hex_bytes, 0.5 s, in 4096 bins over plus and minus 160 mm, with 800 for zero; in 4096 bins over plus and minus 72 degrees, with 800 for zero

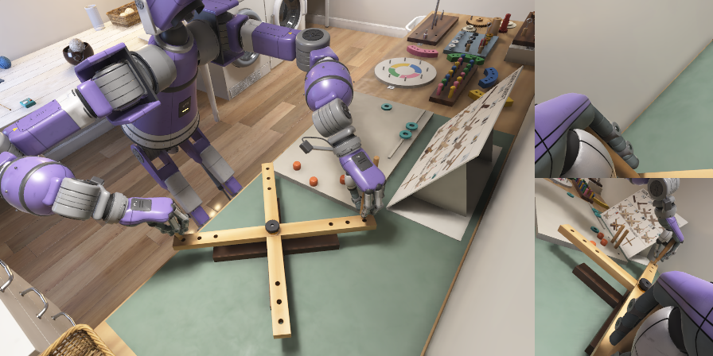R -281 610 475, 19 98 3, 96 -19 21, 8, tips 16 35 125, 24 58 125, 7 59 126, -10 41 61. L 161 612 501, 10 98 -16, -53 18 83, 9, tips 15 -32 124, 23 -56 126, 6 -56 126, -10 -41 60. Base. Camera 736, -7 70 71, 99 10 0

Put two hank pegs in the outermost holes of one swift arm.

7DC8398677FF7F17FEFFF8008008008008008008008008008008008007E07C1875800800800FFF800800800800800800800800800800800800800800800
